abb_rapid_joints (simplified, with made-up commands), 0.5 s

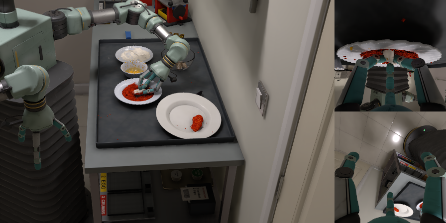R joints 113 61 -93 113 -117 127 68, 417 -320 229, 0 0 -100, -50 86 0, 142, tips 0 -82 147, 71 41 147, -71 41 147. L joints 88 63 -108 82 -86 111 -37, 381 358 41, -47 -50 -73, 88 -31 -36, 15, tips 0 16 146, 15 -11 147, -11 -6 145. Torso joints 380. Base. Camera 1189 -1067 1108, -35 73 -59, 89 46 3
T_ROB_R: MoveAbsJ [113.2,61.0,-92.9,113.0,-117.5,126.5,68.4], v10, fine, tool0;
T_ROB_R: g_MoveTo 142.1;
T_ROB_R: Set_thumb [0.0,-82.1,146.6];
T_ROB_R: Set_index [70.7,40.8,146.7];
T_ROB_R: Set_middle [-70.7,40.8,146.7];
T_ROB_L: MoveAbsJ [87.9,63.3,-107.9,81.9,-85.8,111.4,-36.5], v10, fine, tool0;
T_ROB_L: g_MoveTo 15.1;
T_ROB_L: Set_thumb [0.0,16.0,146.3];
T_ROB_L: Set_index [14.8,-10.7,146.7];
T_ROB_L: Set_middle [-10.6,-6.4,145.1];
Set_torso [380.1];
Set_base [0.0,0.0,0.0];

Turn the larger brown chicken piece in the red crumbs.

T_ROB_R: MoveAbsJ [113.2,60.9,-92.9,112.9,-117.5,126.5,68.3], v10, fine, tool0;
T_ROB_R: Set_thumb [0.0,-82.6,146.6];
T_ROB_L: MoveAbsJ [100.3,67.0,-109.1,114.2,-117.7,108.6,18.0], v300, fine, tool0;
T_ROB_L: g_MoveTo 0.2;
T_ROB_L: Set_thumb [0.0,12.3,144.9];
T_ROB_L: Set_index [11.5,-6.8,144.6];
T_ROB_L: Set_middle [-10.7,-6.2,144.7];
Set_base [0.0,-0.2,0.0];
